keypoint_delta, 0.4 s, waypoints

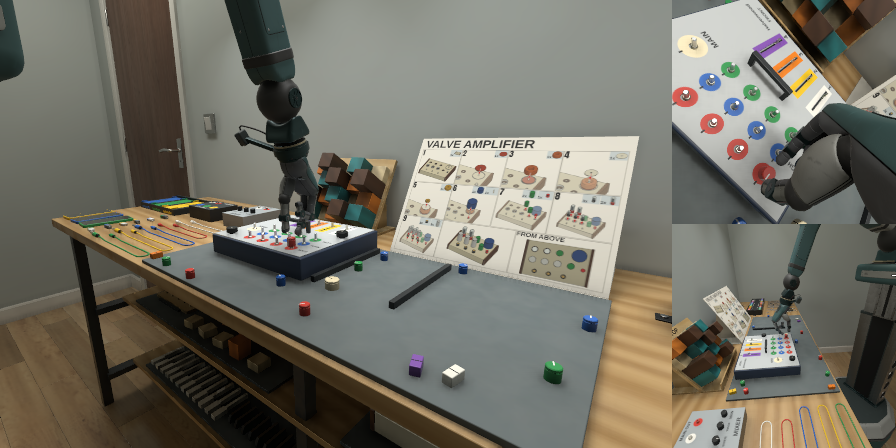R -87 166 671, -20 94 -28, 54 34 77, 11, tips 15 29 124, 15 65 126, 7 44 74. Base. Camera 266, 0 23 97, 100 1 0

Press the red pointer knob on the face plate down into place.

R500497500502502503497499496t500502500i500497500m500500499 B500500500
